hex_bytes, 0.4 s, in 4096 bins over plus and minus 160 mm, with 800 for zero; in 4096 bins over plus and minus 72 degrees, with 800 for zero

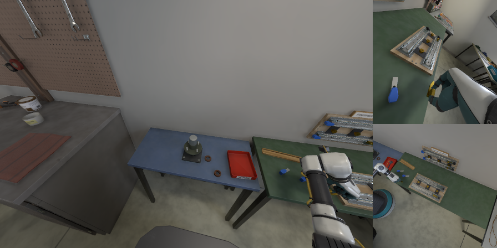R 661 608 246, 0 100 0, 95 0 -32, 5, tips 14 33 124, 17 62 125, 7 44 64, -10 41 57, -21 40 52. Base. Camera 698, 0 64 77, 100 0 0

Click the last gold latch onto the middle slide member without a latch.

81C826809801800837FFF8107F58018008008008008008007F58117F2800800800800800800
